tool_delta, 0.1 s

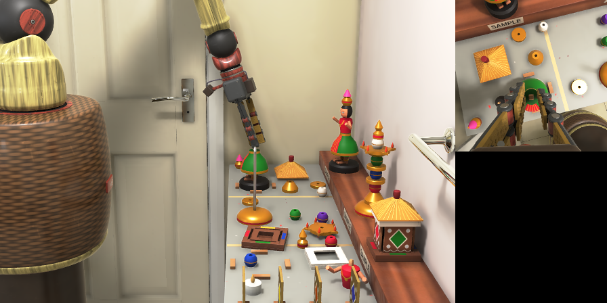R 72 452 1678, 32 95 -6, -21 1 -98, 21. Camera 591, 0 28 96, 100 1 0

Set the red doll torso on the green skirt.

R514516485500500498500
